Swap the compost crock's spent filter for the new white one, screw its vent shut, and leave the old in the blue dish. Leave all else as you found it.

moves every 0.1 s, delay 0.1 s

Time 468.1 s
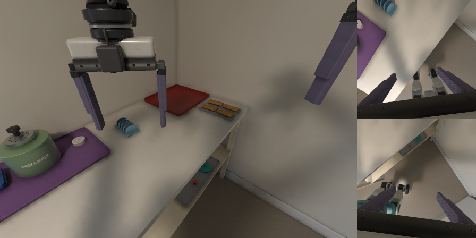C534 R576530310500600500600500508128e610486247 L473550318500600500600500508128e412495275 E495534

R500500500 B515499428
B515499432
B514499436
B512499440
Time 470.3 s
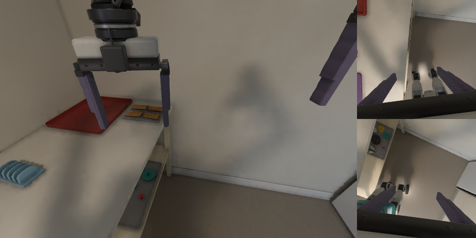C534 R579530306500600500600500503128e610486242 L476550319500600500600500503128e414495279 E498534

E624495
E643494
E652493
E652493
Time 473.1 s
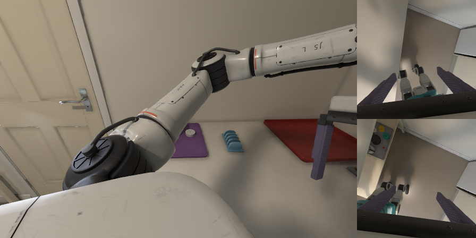C530 R594532169500600500528500404128e539487123 L580564289497593464536467413128e519524347 E573530

L487528549490488500500e459538525
L481529554493487500500e454533521
Re500501502 L475530557496486501500e450528517
Re500499501 L469529559499486501500e447521512
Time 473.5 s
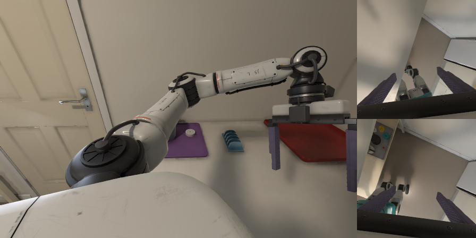C530 R594531169500600500528500404128e539487123 L574575310505587450550454426128e501540358 E573530

L464526560502485502500e446512507
L458523560505486503500e446503503
L454519558507487504500e447495499
L452513555509488504500e451490496
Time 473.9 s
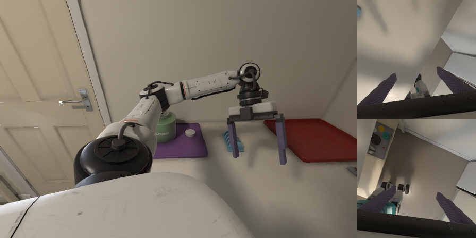C530 R594532169500600500528500404128e539487123 L559588336514587454566457438128e477547362 E573530

L452507551511489505500e457485494
L452501546512491506500e464481491
Re500498498 L455496541513493507500e469475490
L459492536513495507500e476473490
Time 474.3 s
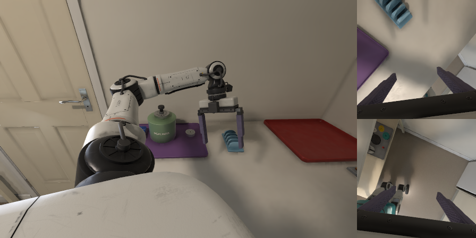C530 R594532169500600500528500404128e539487123 L538591359515594470578470445128e457541360 E573530

L462488532513496508500e480471489
L468486526512497507500e486474490
L475487520510499506500e489478491
L481488516508499505500e492480492
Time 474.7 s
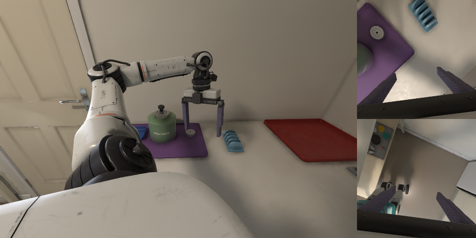C530 R594531169500600500528500404128e539487123 L522586373506599489584488446128e448528355 E573530

L486490512507499504500e495483493
L490492508505500503500e496490495
L494495504e499495498
L498499502501500501500
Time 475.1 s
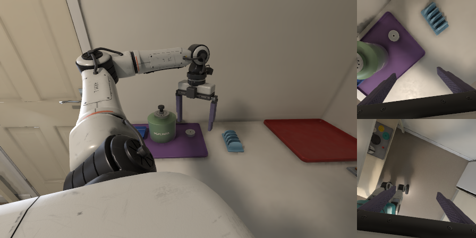C530 R594532169500600500528500404128e539487123 L515582378501600499584499446128e445521352 E573530

hold
hold
hold
L493493507500495500460
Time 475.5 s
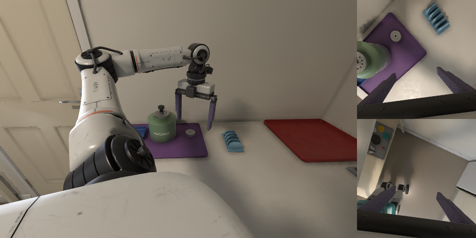C530 R594532169500600500528500404128e539487123 L515581379500600500584500446128e445521352 E573530

L486488516500490500460
L476487527500488500460
L468490535500488500500
L464492540500489500460
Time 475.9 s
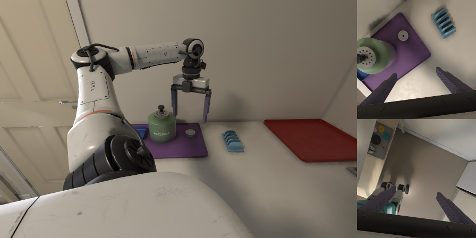C530 R594532169500600500528500404128e539487123 L509578386500600500590500457112e443519351 E573530

L463495541500490500466
L463497541501490500500
L463499541501490501500
L464501540501490501500
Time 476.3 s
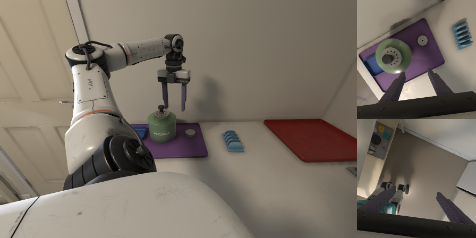C530 R594532169500600500528500404128e539487123 L491575406501600500596499474056e443518350 E573530

L468503538501489501500
L475504529501488501500
L483506519501489501500
L492503510501494501500
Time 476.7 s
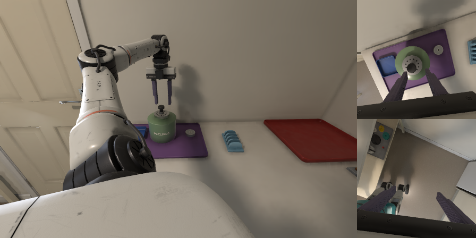C530 R594532169500600500528500404128e539487123 L479576419501600499599499488056e447521352 E573530

hold
L500500501
hold
L500502500
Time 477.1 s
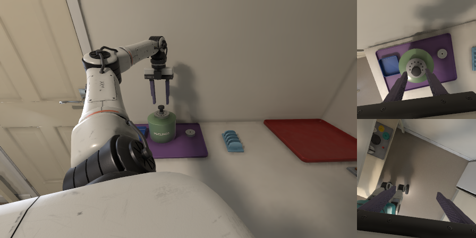C530 R594532169500600500528500404128e539487123 L477577421500600500600500494056e448522353 E573530

L500510500
L500518500
L500521500
L500519500
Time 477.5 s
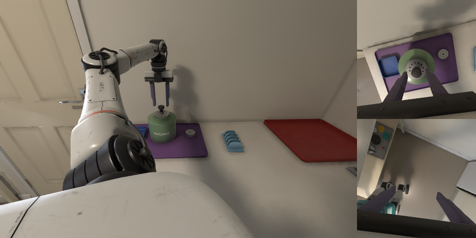C530 R594532169500600500528500404128e539487123 L477582421500600500600500493056e446523353 E573530

L500512500
hold
hold
L500499500500500500468
